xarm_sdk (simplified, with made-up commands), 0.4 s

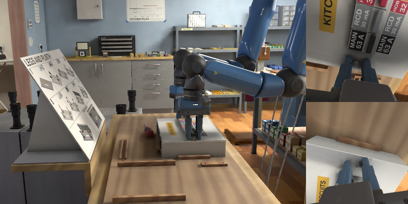R 472 -13 82, 0 0 -100, -91 -43 0, 22. L 471 246 80, 0 0 -100, -100 -4 0, 22. Base. Camera 645 1301 414, -4 -98 -20, -100 5 -1
right.set_servo_cartesian([472.2, -12.9, 81.9, -179.9, -0.1, -64.8])
right.set_gripper_position(194)
left.set_servo_cartesian([471.1, 245.7, 80.4, -179.9, -0.1, -88.0])
left.set_gripper_position(199)
base.move(0.0, 0.0, 0.0)

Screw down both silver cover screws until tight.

right.set_servo_cartesian([472.4, -12.9, 82.4, -179.9, -0.1, -11.7])
left.set_servo_cartesian([471.2, 246.1, 80.1, -180.4, 0.0, -34.7])
base.move(-0.1, 0.0, 0.0)
